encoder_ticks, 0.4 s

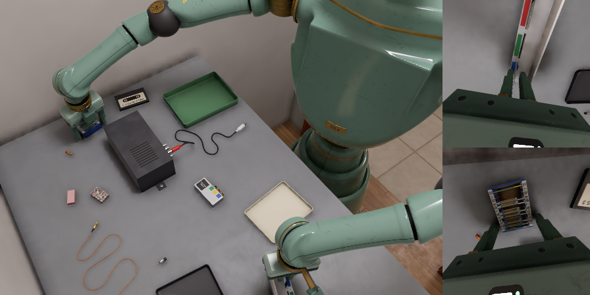R joints 72 58 -83 38 112 -83 107, 483 -631 19, -2 -8 -100, -98 21 0, 78. L joints 94 11 -114 66 -105 77 -101, 553 74 41, 0 0 -100, 72 -70 0, 14. Torso joints 321. Base. Camera 858 106 947, -47 -32 -82, -56 83 0
2870,2705,1108,2484,3322,1102,3261,78,3112,2171,750,2804,849,2929,899,14,321,0,0,2048

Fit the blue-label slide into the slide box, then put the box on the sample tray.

2868,2702,1108,2480,3320,1106,3259,45,3112,2171,750,2805,849,2929,900,0,321,0,0,2048
